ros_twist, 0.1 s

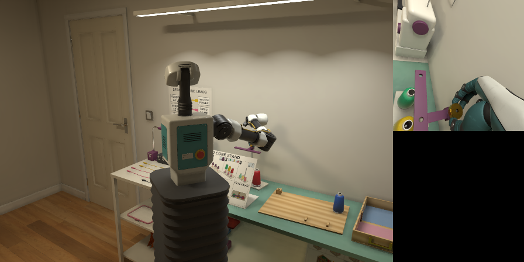R 456 -641 268, -1 0 -100, 99 -16 -1, 21, tips 14 28 124, 24 65 125, 6 64 125, -10 40 64, -21 39 58. Base. Camera -1302 430 912, 90 -34 -26, -36 -93 -2

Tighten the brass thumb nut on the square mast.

twist: {linear: {x: -0.004, y: -0.008, z: -0.002}, angular: {x: 0.02, y: -0.01, z: -1.42}}
gripper: {position: 0.005}
thumb: {thumb_x: 0.000, thumb_y: 0.000, thumb_z: 0.000}
index: {index_x: -0.002, index_y: -0.024, index_z: -0.007}
middle: {middle_x: 0.003, middle_y: -0.011, middle_z: -0.003}
ring: {ring_x: 0.000, ring_y: 0.000, ring_z: -0.016}
little: {little_x: 0.008, little_y: 0.000, little_z: -0.012}
cmd_vel: {linear: {x: 0.000, y: 0.000}, angular: {z: 0.00}}
